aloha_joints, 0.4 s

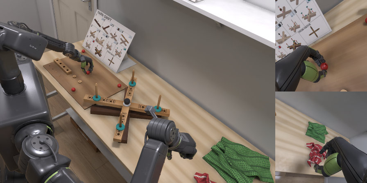R joints 70 71 -43 116 -109 90 -141, 460 -341 320, -1 0 -100, 100 -4 -1, 22, tips 15 21 124, 15 73 125, 7 44 74, -9 40 66, -21 39 59. L joints 73 89 -105 93 59 -26 50, 419 548 43, 2 -7 -100, -93 -36 1, 17, tips 15 -31 124, 24 -65 126, 7 -62 125, -10 -41 59, -21 -41 53. Torso joints 447. Base. Camera 74 -659 1023, 39 63 -67, 89 -45 9
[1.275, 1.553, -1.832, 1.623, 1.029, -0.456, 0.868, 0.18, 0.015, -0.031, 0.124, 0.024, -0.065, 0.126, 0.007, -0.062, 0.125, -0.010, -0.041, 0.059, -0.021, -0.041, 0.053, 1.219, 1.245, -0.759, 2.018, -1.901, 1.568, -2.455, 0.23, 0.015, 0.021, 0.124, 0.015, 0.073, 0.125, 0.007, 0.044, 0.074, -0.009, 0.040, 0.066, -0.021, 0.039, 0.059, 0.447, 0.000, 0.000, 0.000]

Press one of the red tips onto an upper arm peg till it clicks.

[1.294, 1.584, -1.797, 1.734, 0.810, -0.696, 1.036, 0.02, 0.016, -0.039, 0.122, 0.023, -0.059, 0.124, 0.006, -0.060, 0.124, -0.011, -0.042, 0.057, -0.021, -0.041, 0.052, 1.219, 1.244, -0.759, 2.018, -1.901, 1.568, -2.455, 0.23, 0.016, 0.022, 0.124, 0.015, 0.073, 0.125, 0.007, 0.044, 0.074, -0.009, 0.040, 0.066, -0.022, 0.039, 0.059, 0.447, 0.000, 0.000, 0.000]
